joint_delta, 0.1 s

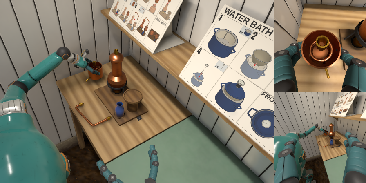R joints 49 60 51 129 -46 77 -87, 311 -221 415, 21 98 -7, 97 -22 -10, 126, tips 0 -75 146, 12 74 147, -12 74 147. L joints 22 65 31 100 64 -72 91, 549 550 87, 69 -1 -72, -1 -100 0, 82, tips 0 53 145, 12 -47 147, -12 -47 147. Torso joints 377. Base. Camera 149 -467 966, 42 57 -71, 83 -55 5

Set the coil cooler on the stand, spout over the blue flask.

R500499501500500500500500t500500500i500500500m500500500 L476509536578513458547485t500479499i500517499m500517499 B500500500
